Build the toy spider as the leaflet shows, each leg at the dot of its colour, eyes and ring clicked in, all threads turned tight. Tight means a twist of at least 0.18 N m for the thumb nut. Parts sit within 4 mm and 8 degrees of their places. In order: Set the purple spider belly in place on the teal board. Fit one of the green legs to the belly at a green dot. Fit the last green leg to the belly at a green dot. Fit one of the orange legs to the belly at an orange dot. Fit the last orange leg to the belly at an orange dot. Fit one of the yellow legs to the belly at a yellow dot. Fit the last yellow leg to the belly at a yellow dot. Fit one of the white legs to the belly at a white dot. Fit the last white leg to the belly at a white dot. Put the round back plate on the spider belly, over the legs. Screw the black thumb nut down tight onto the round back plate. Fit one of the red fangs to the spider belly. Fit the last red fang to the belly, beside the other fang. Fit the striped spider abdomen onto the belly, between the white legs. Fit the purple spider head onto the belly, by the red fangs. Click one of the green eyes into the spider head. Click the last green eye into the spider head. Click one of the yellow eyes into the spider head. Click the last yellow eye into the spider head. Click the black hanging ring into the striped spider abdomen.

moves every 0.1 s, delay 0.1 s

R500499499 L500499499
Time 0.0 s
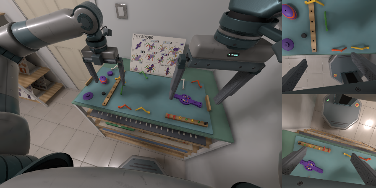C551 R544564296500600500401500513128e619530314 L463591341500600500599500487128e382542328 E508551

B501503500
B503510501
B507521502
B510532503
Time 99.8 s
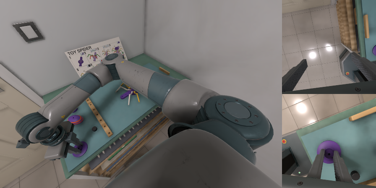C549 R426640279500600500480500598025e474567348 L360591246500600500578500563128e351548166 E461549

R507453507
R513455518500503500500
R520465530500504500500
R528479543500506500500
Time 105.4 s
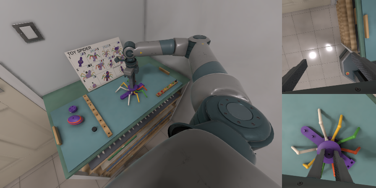C549 R487630379500600500530500595025e572557374 L360591246500600500578500563128e351548165 E461549

hold
R501499500
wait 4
R501500499
R501502499
R501505499
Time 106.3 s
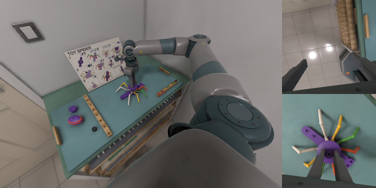C549 R487629379500600500530500595025e573556374 L360591246500600500578500563128e351548165 E461549

R501506500
R501506500
R501506500
R501506499
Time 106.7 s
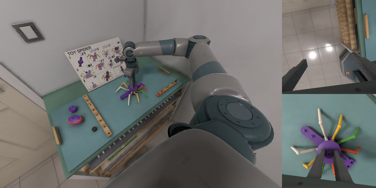C549 R487631379500600500530500595025e573557374 L360591246500600500578500563128e351548165 E461549

R501507499
R501507499
R501507499
R501506499
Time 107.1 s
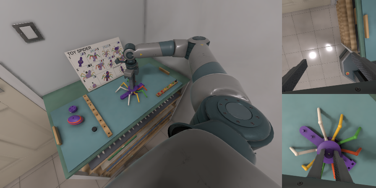C549 R487633379500600500530500595025e573559374 L360591246500600500578500563128e351548165 E461549

R501505499
hold
hold
hold
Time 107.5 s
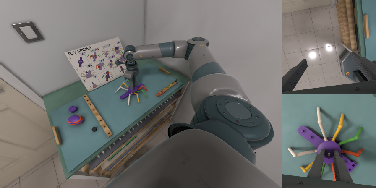C549 R488635379500600500530500595025e572559374 L360591246500600500578500563128e351548165 E461549

R500500500500499500510
R500500500500499500508
hold
R501499499
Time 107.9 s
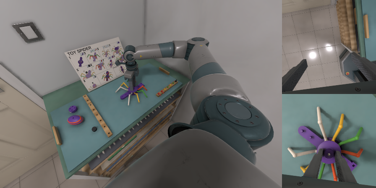C549 R487635379500600500530500596034e572560374 L360591246500600500578500563128e351548165 E461549

hold
hold
hold
R500489500
R500479498
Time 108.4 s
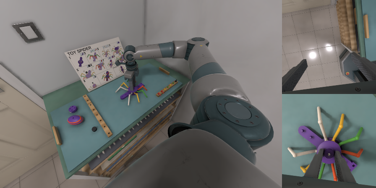C549 R487635379500600500529500596033e572560374 L360591246500600500578500563128e351548165 E461549

R496471493500497500500
R491471484500493499500
R480479470500486499500
R472488458500480500510e467493507
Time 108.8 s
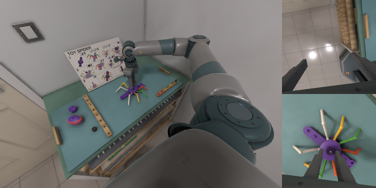C549 R486628377500600500527500596033e571557375 L360591246500600500578500563128e351548165 E461549

R465495447500475500500 Le499500502
R462498442500472500500e450499507
R460498439500470500500e444501505 Le500496500
R459501438500470500500
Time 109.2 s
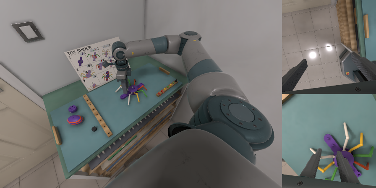C549 R475624362500600500501500600043e559554377 L360591246500600500578500563128e351548165 E461549

R459499438500470500500
R459500438499470500500
R460500438499470500500
R460499439499470500500
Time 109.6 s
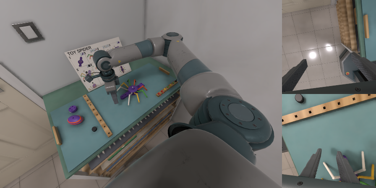C549 R462625341501600501466499594043e538555377 L360591246500600500578500563128e351547165 E461549

R460500439499470500500
R460500439500471501500e430500480
R462501443500473501500
R466503449500476501500
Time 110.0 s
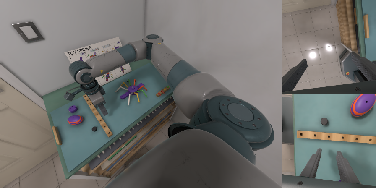C549 R448625321501600500436500577043e514556372 L360591246500600500578500563128e351547165 E461549

R474513460499480500500
R482522470499485500500
R490525482
R496520491500496501500
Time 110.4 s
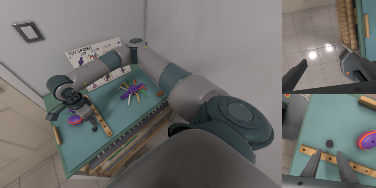C549 R438629306501600501419501559043e498559366 L360592246500600500578500563128e351547165 E461549

R499512497
hold
hold
hold
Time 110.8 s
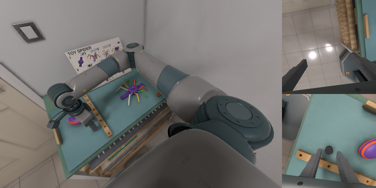C549 R436634304501600501417500556043e495562364 L360591246500600500578500563128e351547165 E461549

hold
hold
R502499500
R503499501
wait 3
